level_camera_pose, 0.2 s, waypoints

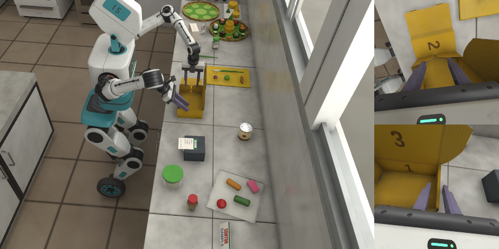R 64 1349 1409, 72 69 -6, -8 0 -100, 34. L 96 1354 1624, 1 100 0, 99 -1 -10, 62. Base. Camera 1434, 4 73 68, 100 -5 0
R516837602572569494492500400034 L524838656501600500599499490062 B500500500

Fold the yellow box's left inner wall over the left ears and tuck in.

R518842601576564498496502400026 L524839656501600500599499490062
